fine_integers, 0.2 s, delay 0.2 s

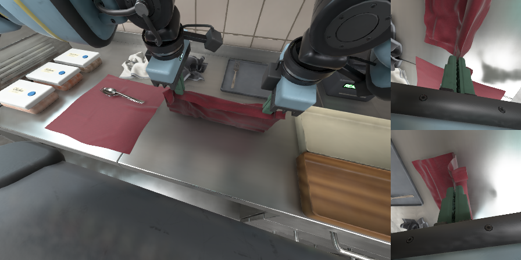R 472 -73 152, 28 1 -96, -96 -2 -28, 2. L 474 152 153, 28 0 -96, -96 -1 -28, 2. Base. Head 17 54. Camera 193 22 393, 56 17 -81, 30 -95 0
47206,-7264,15210,-20863,20466,-2814,172,47385,15249,15264,-20791,20657,-2962,196,0,0,0,3019,9488

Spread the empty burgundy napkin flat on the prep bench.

42385,-7367,10728,-21486,21087,-1697,42,42612,15212,10765,-21383,21238,-1890,0,13,6,1,3018,9489
